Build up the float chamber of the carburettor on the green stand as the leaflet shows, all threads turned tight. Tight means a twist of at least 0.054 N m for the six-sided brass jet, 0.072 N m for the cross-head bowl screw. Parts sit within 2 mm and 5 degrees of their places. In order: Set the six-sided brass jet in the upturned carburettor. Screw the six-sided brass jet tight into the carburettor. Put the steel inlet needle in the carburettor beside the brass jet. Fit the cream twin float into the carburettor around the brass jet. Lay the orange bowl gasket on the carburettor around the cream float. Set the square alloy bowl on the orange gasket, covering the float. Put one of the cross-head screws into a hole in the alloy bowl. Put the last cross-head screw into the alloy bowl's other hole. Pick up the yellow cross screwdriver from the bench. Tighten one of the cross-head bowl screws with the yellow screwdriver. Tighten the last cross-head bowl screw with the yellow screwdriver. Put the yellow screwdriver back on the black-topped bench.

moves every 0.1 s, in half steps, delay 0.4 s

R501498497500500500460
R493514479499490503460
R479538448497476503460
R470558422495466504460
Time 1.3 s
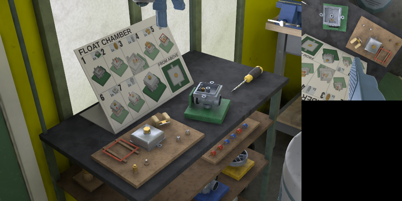C531 R502597520500600500446500416090e567511453

R463570407493462505470
R462578403491460504500
R462580403491460504500
R462582403490462502500
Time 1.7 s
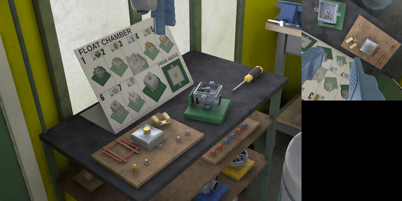C531 R497607508498600497463497407043e565511450

R464582404489464500500
R465582406489466500500
R468584409489466500500
R469588411488466499500
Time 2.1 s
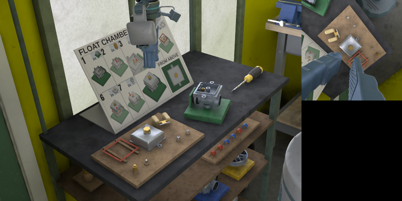C531 R490622491498600491488491401020e559513447

R471592414488468499500
R477588427491472500500
R488578444493478499500
R496554467496488500500
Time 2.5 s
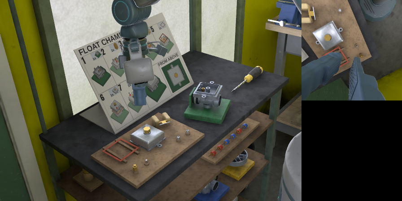C531 R482641471502599483513483402020e547519445

hold
R502500499498500501500
hold
R503498501
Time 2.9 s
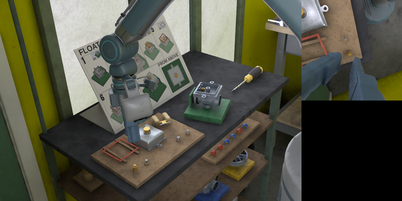C531 R478658459507598479529478407020e536528445

R502518495
R499546483
R497560479
R499556483
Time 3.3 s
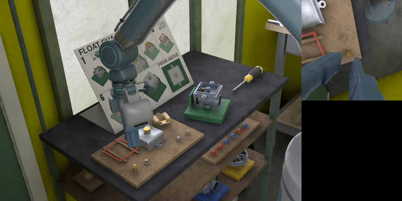C531 R478658459507597478529477407020e536528445

R502536490
hold
hold
R503496501
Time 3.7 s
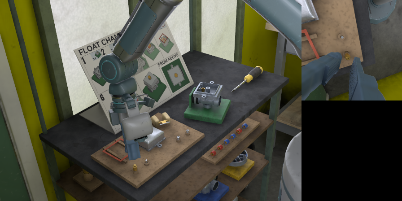C531 R478669455507597478529477407020e530534445

hold
hold
hold
R504496500
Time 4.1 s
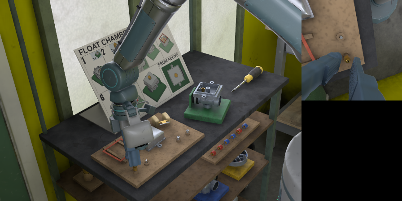C531 R478671455507597478529477407020e530535445

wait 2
R502500499
R503512497
R502524495
R502528495
R502522495
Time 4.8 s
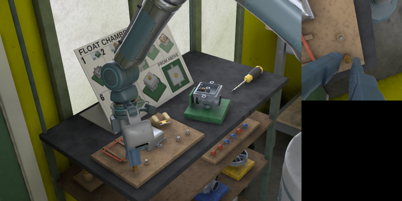C531 R478671455507597478528477407020e530535445

R503514497
R504508498
R503502501
hold
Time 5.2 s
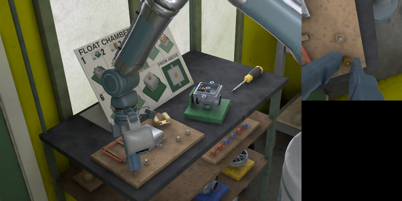C531 R478676454507597478528477407020e527538446

R501498502501500502489
hold
R502498499500500500500
R504498498500500500496
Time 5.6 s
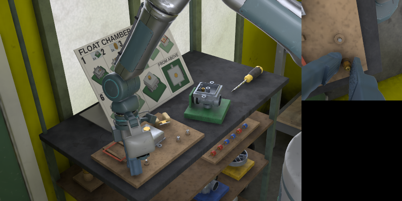C531 R478678454507597478529477407020e527539446

hold
hold
R502498499
R502496499
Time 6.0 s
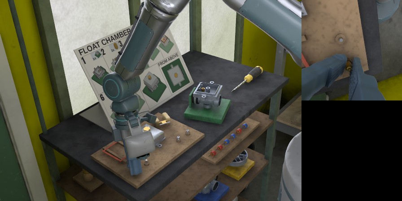C531 R478678454506597479529478407011e527539446

R502492499
R502488499
R502486499
R503482501
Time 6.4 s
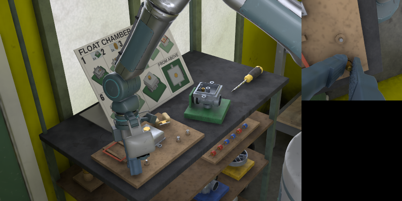C531 R478678454506598479529478407010e527539446

R503482501
R503486501
hold
hold
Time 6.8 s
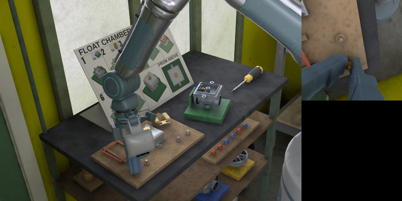C531 R478676454506598479529478407010e528537446

R502498499
R505494502500502500500
R514478516500510500500
R526458534502522499500
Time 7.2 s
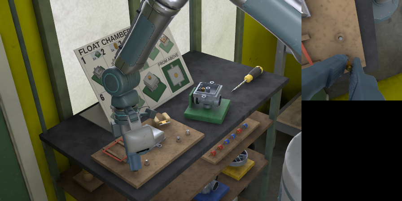C531 R478674454506598479529478407010e529536445

R545448561502540499500
R561450583504552498500
R568454595504558500500
R570458598504560500500
R570464600502560499500
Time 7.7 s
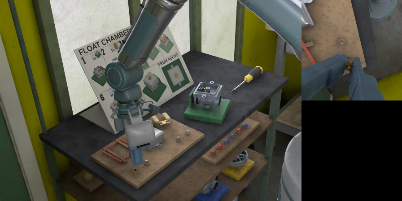C531 R481669459504598479518478404010e535531448

R571468602502558499500
R573470601504558498500
R573470601504558498500
R573474601502560499500
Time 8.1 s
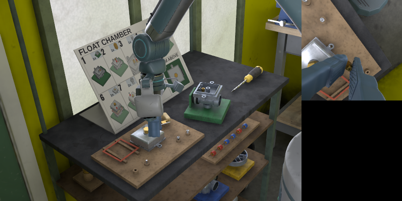C531 R496660479495598481476480405010e550523457

R572478604502562499500
R572482604502562499500
R570486600502562499500
R564494590502560499500
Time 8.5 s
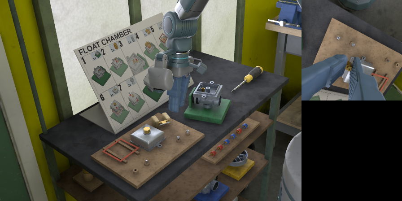C531 R511654501488598485438481424010e562519464

R556502576503554501500
R540510555503540501500
R524516535502528499500
R511514515502514499500
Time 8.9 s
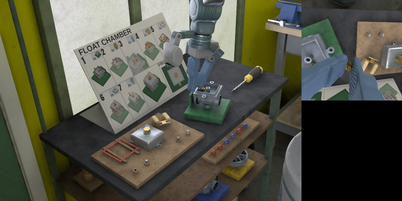C531 R528651526482598493408481465010e572520471

hold
R500496496502500499500
R500496496
hold
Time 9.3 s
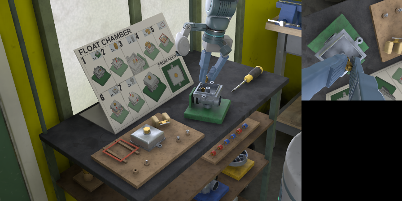C531 R534654534481598497403480486010e575522476

hold
hold
R500496496
R498496495
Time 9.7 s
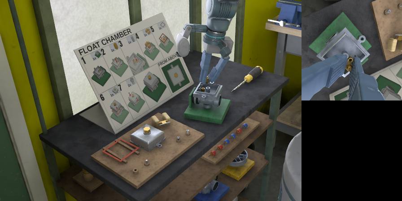C531 R534654534481598498403481486010e575522476

hold
hold
hold
R507504495501500502500
R510510493503500503500
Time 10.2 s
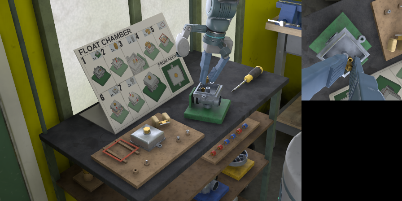C531 R533654534481598498403481486010e574522475

R508512494
R503510497
R501510497
R501508497
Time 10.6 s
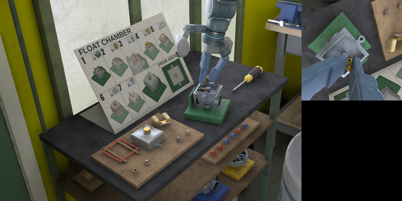C531 R534655534480598498403480486010e575522476

R501504497
R501502497
R501502497
hold
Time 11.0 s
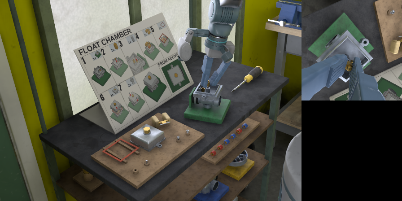C531 R535658534480598500403480486010e575523477

R499502498
hold
hold
R499500498500500500511
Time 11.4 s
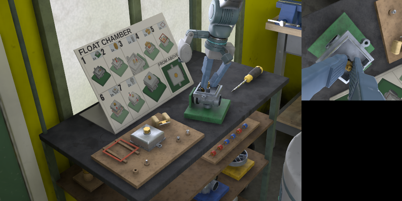C531 R535659534480598499403480486010e574524477

hold
hold
hold
R498494496
R496486495
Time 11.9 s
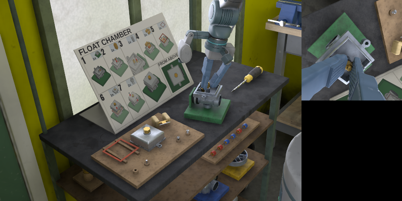C531 R535659534480598499403480486015e574524477

R496480495503490497500
R497482493507468490500
R500488491509442485500
R505494491512416482500
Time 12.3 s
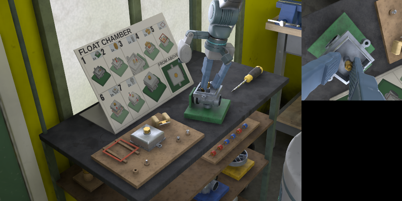C531 R534658534480598499403480486021e574523477

R509498491510400483500
R510500493507394482500
R509498496504394485500
R507498495501394493500
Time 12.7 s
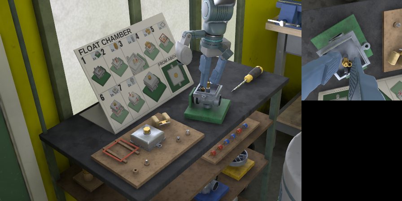C531 R534656532491600500420493440021e572523475

R511498495499394498500
R512498497500394500500
R508496499500394500500
R506496499500394500500
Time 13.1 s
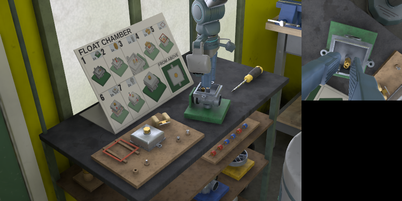C531 R536656532500600500477500403021e569523474

R505498502500394500500
R506498504501394502500
R506498504501394502500
R504496505500394500500
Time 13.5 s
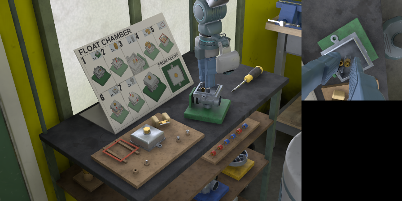C531 R538656532500600500552500415021e570523474

R502496504500406500500
R502498504500426500500
R503498501500454500500
R501498497502480499500
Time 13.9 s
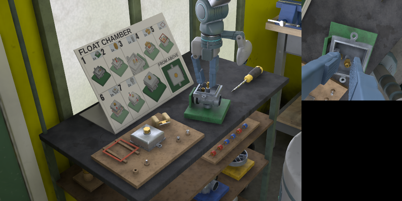C531 R539656533500600500597500477021e571523475

hold
hold
hold
R499500498
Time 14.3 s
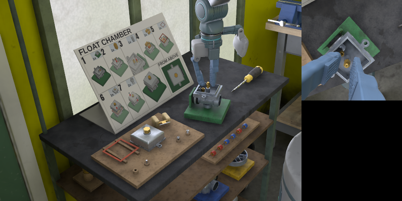C531 R539656534500600500599500514021e571524475

R498504496
R498508496
R498508496
R498504496
R498500496500500500487
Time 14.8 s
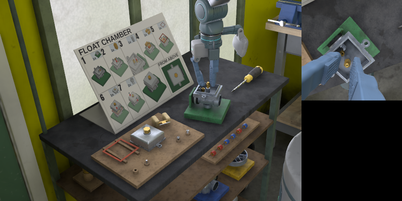C531 R539657534500600500599500514021e570524476

hold
hold
hold
R499498498500504500500
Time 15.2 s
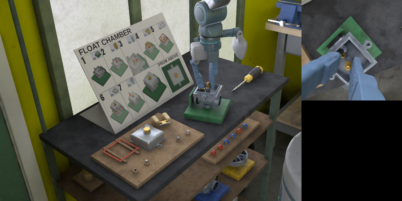C531 R538658534500600500599500514021e570525476

R500498496500524500500
R500498496501550502497
R499498494500582500500
R499498492500606500500
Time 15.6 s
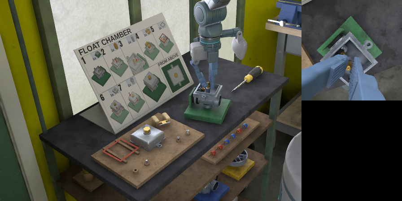C531 R538658534500600500599500514009e569525476

R497498493500616500500
R497500493500618500500
R495500493500618500500
R496500495500618500500
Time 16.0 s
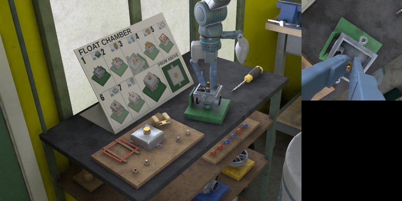C531 R538658533500600500595500469008e569525476

R494500496500618500500
R495500498500618500500
R495500498503618501500
R494500501503618501500
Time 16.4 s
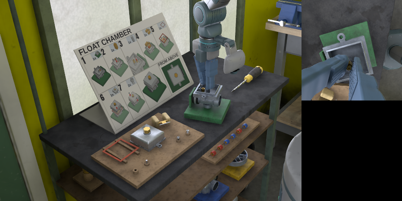C531 R537658533500600500527500404008e569524475

R496500500500618500500
R496500502500618500500
R497500503503618501500
R497500503503618501500
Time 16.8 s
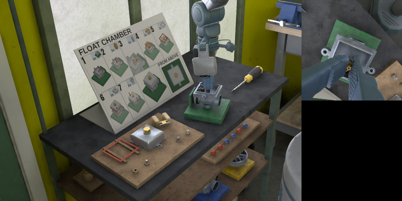C531 R536658533500600500444500417008e568525475

R500500504502618499500
R500500504500620500500
R502500504502620499500
R503500503502618499500
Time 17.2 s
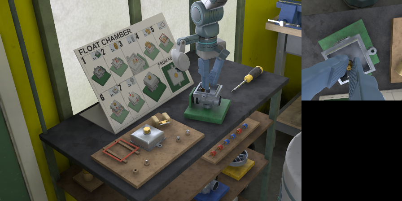C531 R536658533500600500402500479008e568525476

R503500503502618499500
R504500500502618499500
R504500500502618499500
R506500499499614498500
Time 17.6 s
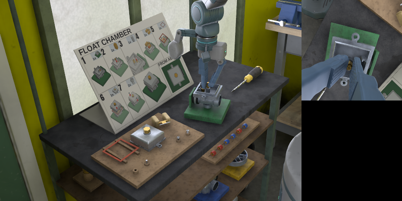C531 R536658534500600500421500562008e569526477

R505500498499594498500
R504500498500568500500
R501498497500536500500
R501498497499512498500
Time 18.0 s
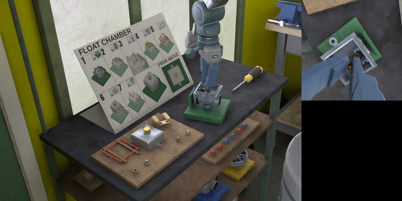C531 R537658535500600500506500600008e569525477

hold
R501500497500500500500
hold
hold
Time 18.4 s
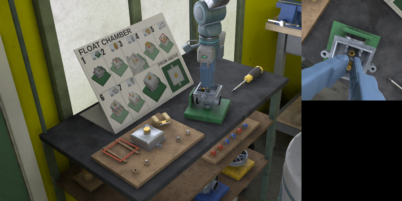C531 R537658535500600500537500593008e569525477

R501500497500500500513
hold
hold
hold
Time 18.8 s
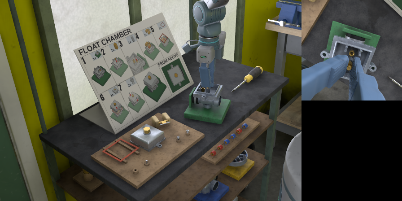C531 R537658535500600500538500593008e569525477

hold
hold
R501494497
R502490499
R501484502500496500500
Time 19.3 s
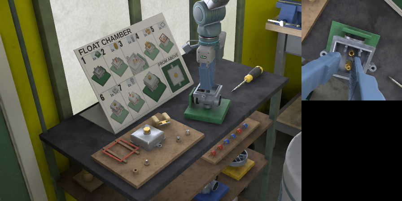C531 R537659535500600500538500593021e569525477

R501484502500474500500
R498486501500450500500
R496490500500420500500
R493494499500394500500
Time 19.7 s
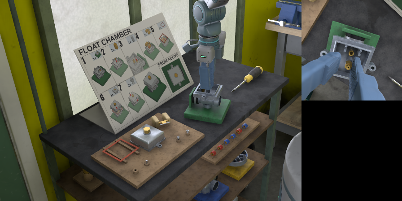C531 R537657535500600500537500593021e570525476

R491498495500384500500
R492498492498382501500
R494496492498382501500
R496496491501382502500
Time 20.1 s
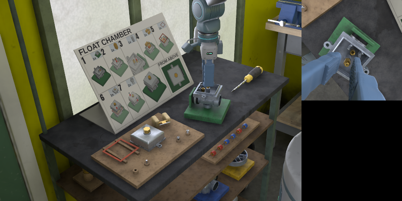C531 R536656536500600500482500598021e569525476

R496498491501382502500
R498498490500382500500
R501498488498382501500
R503496488498382501500
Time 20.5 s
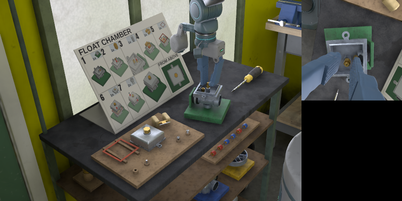C531 R535656535500600500413500550021e569524475

R504496489500382500500
R504496489500382500500
R507498490500382500500
R509498491500382500500
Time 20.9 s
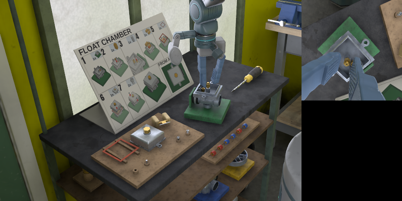C531 R535656533500600500410500456021e569524475

R511498495500382500500
R510496498500382500500
R508498499500382500500
R509498500500382500500
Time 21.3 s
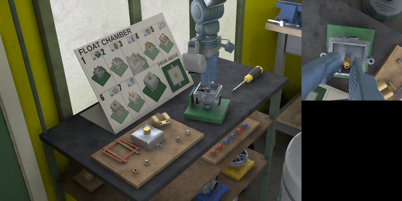C531 R536656531500600500476500403021e569523474

R507498501500382500500
R508496503500382500500
R506496504500382500500
R504496505500386500500
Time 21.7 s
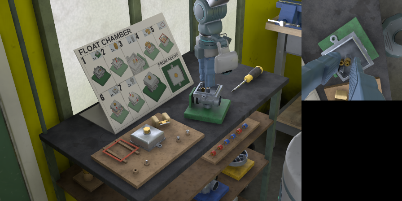C531 R538656532500600500550500413021e570523474

R502498505500406500500
R502498504502432499500
R500498500502462499500
hold
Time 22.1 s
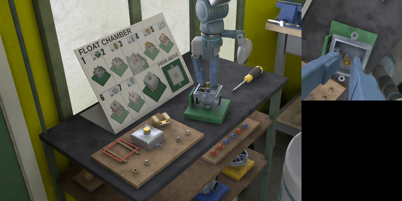C531 R539655533500600499600500490021e571523475

hold
hold
R500504496
R498510496
